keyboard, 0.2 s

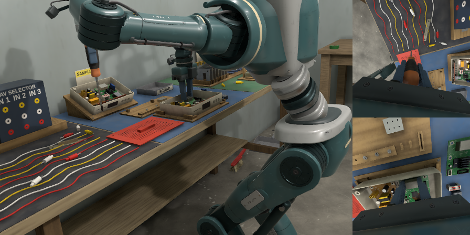R 14 342 1299, 1 100 0, 61 0 79, 31. L -248 122 961, 2 100 -1, -38 1 93, 29. Base. Camera 376, -3 31 95, 100 8 0

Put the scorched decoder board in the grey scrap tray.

R> r13 x6 L> x29
